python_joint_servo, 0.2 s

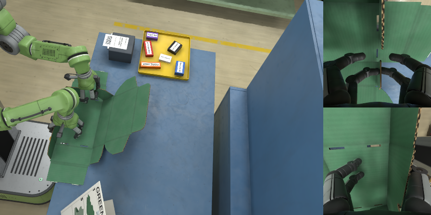R joints -23 -23 38 89 128 141 -30, 346 -72 841, -10 0 -99, -99 1 10, 70, tips 19 -43 146, 18 43 146, -18 44 147, -18 -41 145. L joints -17 -19 29 100 133 125 63, 420 106 867, 18 0 -98, -1 100 0, 47, tips 18 32 131, 18 -32 130, -18 -1 128, -18 14 131. Torso joints 774. Base. Camera 641 -627 2064, 6 52 -85, 99 11 13
right.servo_j([-0.407, -0.399, 0.663, 1.547, 2.230, 2.456, -0.526])
right.gripper.move(0.070)
right.move_thumb(0.019, -0.043, 0.146)
right.move_index(0.018, 0.043, 0.146)
right.move_middle(-0.018, 0.044, 0.147)
right.move_ring(-0.018, -0.041, 0.145)
left.servo_j([-0.299, -0.331, 0.513, 1.742, 2.321, 2.187, 1.096])
left.gripper.move(0.047)
left.move_thumb(0.018, 0.032, 0.131)
left.move_index(0.018, -0.032, 0.130)
left.move_middle(-0.018, -0.001, 0.128)
left.move_ring(-0.018, 0.014, 0.131)
torso.move(0.774)
base.move(0.000, 0.000, 0.000)

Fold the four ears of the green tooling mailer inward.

right.servo_j([-0.395, -0.382, 0.653, 1.513, 2.242, 2.465, -0.542])
right.gripper.move(0.071)
right.move_thumb(0.019, -0.044, 0.147)
right.move_index(0.018, 0.042, 0.147)
right.move_middle(-0.018, 0.042, 0.147)
left.servo_j([-0.299, -0.333, 0.512, 1.744, 2.321, 2.186, 1.097])
left.move_thumb(0.018, 0.031, 0.130)
left.move_middle(-0.018, 0.008, 0.122)
left.move_ring(-0.018, 0.006, 0.129)
